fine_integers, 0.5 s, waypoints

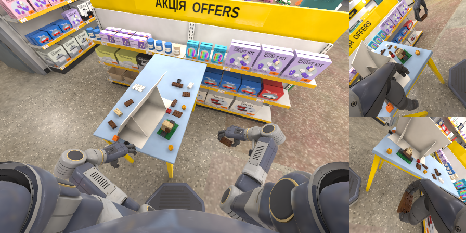R 392 -283 845, 1 0 -100, 57 82 0, 57, tips 14 11 124, 24 83 125, 7 84 125, -10 43 56, -22 42 51. L 282 242 895, 0 0 -100, -71 70 0, 75, tips 15 -1 124, 24 -92 125, 7 -92 125, -10 -40 66, -21 -39 59. Base. Head 0 56. Camera 116 12 1513, 55 -1 -83, 0 -100 1
39197,-28346,84506,9416,29897,-32,5731,1397,1135,12446,2414,8340,12544,659,8392,12523,-991,4342,5559,-2196,4166,5061,28163,24173,89476,12060,-28981,-1,7524,1462,-143,12398,2410,-9169,12497,663,-9164,12482,-1021,-4034,6572,-2112,-3934,5909,0,0,0,10,9767

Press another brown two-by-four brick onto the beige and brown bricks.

39097,-28148,84630,9402,29898,-57,4266,1785,4943,11539,2181,6264,12246,544,6491,12024,-1002,4364,5546,-2131,4166,5140,28059,24392,89451,12069,-28974,11,7514,1477,-118,12403,2414,-9173,12494,669,-9220,12481,-1024,-4027,6516,-2148,-3932,5853,70,1040,-225,10,9760
